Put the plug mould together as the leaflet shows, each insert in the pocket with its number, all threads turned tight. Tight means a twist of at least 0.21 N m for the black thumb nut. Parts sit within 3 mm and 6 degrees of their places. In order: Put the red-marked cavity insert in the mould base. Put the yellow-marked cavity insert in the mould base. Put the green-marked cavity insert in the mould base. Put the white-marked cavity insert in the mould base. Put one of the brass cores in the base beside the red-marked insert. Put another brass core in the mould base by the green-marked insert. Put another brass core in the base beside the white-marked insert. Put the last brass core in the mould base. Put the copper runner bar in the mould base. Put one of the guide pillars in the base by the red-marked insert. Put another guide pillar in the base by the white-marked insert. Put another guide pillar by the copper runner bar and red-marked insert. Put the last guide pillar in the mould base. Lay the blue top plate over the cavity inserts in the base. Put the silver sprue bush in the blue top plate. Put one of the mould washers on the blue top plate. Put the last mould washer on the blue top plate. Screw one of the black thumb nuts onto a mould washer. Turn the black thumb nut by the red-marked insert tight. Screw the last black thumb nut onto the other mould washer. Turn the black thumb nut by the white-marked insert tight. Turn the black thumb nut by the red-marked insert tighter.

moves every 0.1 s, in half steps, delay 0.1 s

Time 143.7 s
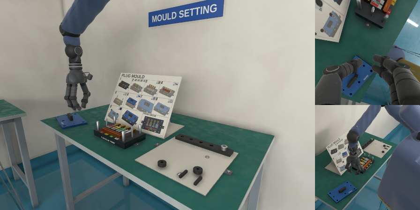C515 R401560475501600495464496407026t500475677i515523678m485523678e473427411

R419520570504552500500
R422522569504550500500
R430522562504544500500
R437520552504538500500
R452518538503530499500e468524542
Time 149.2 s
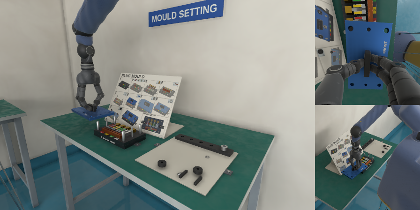C515 R422559467500600500428500431009t500482676i515514678m485515678e483431390

R597494430498492499500e527496387
R595494433499492497500e521498393
R588498439501492498500e514500403
R574500447501494498500e510502414
R552504462498496499500e506504442
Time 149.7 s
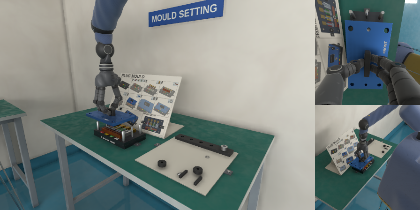C515 R448559449500600500433500425009t500482676i515514678m485515678e490429360

R533502477e503506470
R513498493e502506488
Re501502494
R496494500501498498500
hold
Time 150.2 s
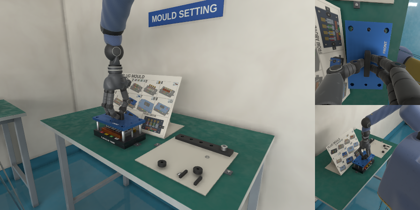C515 R457561443500600500435500424009t500482676i515514678m485515678e491430352

hold
hold
hold
R498492504
hold
hold
